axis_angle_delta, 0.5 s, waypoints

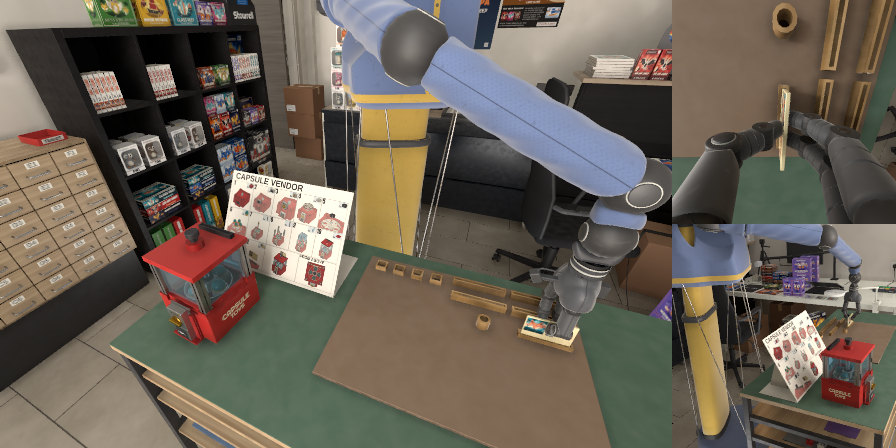R 776 255 68, -7 3 -100, -92 37 8, 0, tips 0 -11 176, 15 10 178, -15 10 178. Base. Camera 1244 -208 650, -84 -4 -55, -3 100 -2

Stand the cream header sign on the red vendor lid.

position: -1.4 -7.7 5.2; rotation: -0.24 0.87 -0.44 0.2; thumb: 0.0 2.9 -1.7; index: 0.0 -2.2 -1.1; middle: 0.0 -2.4 -1.2
base: 0.0 0.0 0.0
